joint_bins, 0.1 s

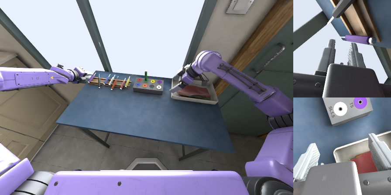R joints 89 57 102 104 -55 -86 -1, 545 -163 109, 23 44 -87, 94 -32 9, 93. L joints 144 39 1 93 -141 6 -38, 668 403 74, 78 -13 -62, -35 73 -59, 26. Torso joints 608. Base. Head 0 52. Camera 125 0 517, 62 0 -79, 0 -100 0

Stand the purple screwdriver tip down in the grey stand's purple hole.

128 128 128 128 128 128 128 251 126 128 129 127 124 127 120 71 128 128 128 128 128 128
